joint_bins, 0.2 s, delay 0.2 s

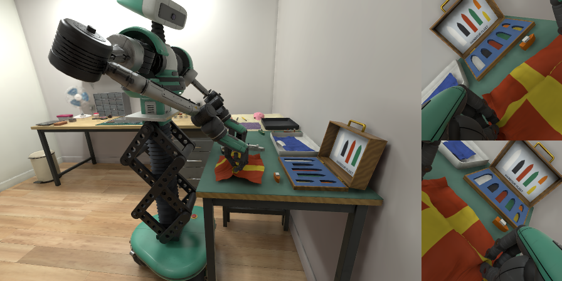R joints 65 89 -100 128 26 -35 62, 373 -298 50, 1 0 -100, 98 18 1, 0, tips 23 47 121, 23 59 127, 5 44 120, -10 43 56, -22 42 51. L joints 48 13 -83 105 9 -87 75, 378 -99 50, 1 0 -100, -98 17 -1, 0, tips 15 -48 121, 20 -57 126, 4 -32 116, -10 -43 56, -22 -42 51. Torso joints 314. Base. Camera 378 -902 347, -14 94 -30, 99 14 -4

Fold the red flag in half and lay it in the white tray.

128 128 128 128 128 128 128 0 128 128 128 128 128 128 128 128 128 128 128 128 128 128 128 128 128 128 128 128 128 128 0 128 128 128 128 128 128 128 128 128 128 128 128 128 128 128 128 128 128 128
